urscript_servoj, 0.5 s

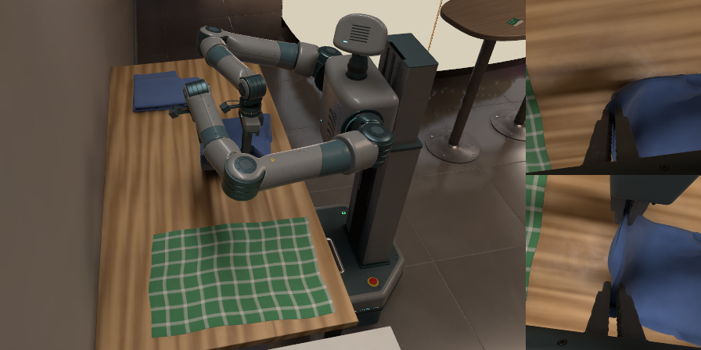R joints 103 11 -84 121 -81 93 -70, 428 35 926, 11 0 -99, 1 -100 0, 10. L joints 97 20 -81 100 102 -100 -98, 548 36 926, -7 0 -100, 1 -100 0, 7. Torso joints 557. Base. Camera 605 1250 1972, -14 -72 -68, -98 19 0
servoj([1.7982, 0.1972, -1.4610, 2.1157, -1.4050, 1.6229, -1.2195]) # right
rq_move(235) # right
servoj([1.6900, 0.3575, -1.4224, 1.7538, 1.7875, -1.7425, -1.7018]) # left
rq_move(241) # left
set_torso([0.557])
set_base([0.000, 0.000, 0.0000])

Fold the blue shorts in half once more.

servoj([1.8137, 0.3365, -1.3817, 2.1829, -1.3491, 1.6106, -1.2789]) # right
rq_move(244) # right
servoj([1.8067, 0.2282, -1.4974, 1.6372, 1.8631, -1.7628, -1.6950]) # left
rq_move(246) # left
